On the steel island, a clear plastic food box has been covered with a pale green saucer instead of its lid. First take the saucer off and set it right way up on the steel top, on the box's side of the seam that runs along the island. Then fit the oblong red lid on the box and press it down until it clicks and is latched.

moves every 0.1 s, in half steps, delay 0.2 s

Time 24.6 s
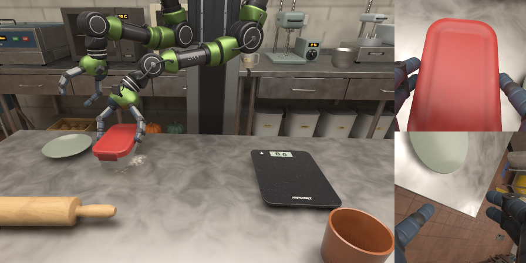C528 R401564432448574458443433453065t500458646i512540646m488540646e481524508 L445582396496574433400501507094t500555645i512443646m488443646e542523468

Lt500511500i500491500m500491500
Lt500509500i500495500m500495500
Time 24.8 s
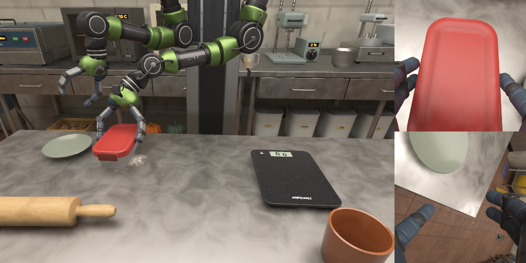C528 R401564432448574458443433453065t500458646i512540646m488540646e481524508 L445582397496574433400501507098t500556645i512442646m488442646e542523468

Lt500506500
hold
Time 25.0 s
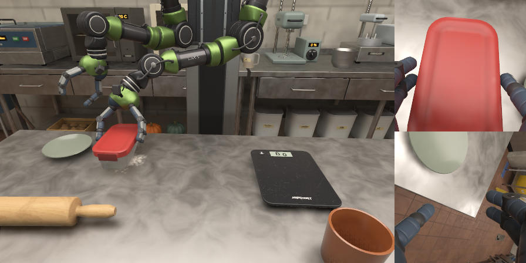C528 R401564432448574457443433453065t500458646i512540646m488540646e481524508 L445582397496574433400501507108t500562645i512437646m488437646e542523468

hold
L504494501t500503500i500497500m500496500
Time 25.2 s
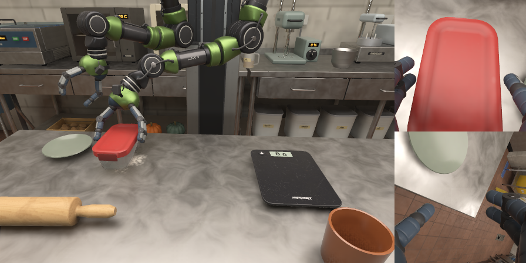C528 R401564432448574457443433453065t500458646i512540646m488540646e481524508 L445582397496574433400501507112t500565645i512436646m488436646e542523468

L503480503t500510500i500490500m500490500
L505460503
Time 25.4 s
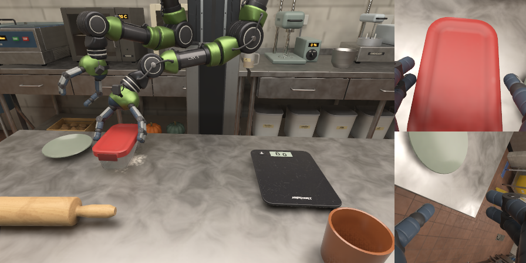C528 R401564432448574457443433453065t500458646i512540646m488540646e481524508 L445582397496574433400501507112t500565645i512436646m488436646e542523468

L512432509
L524412517
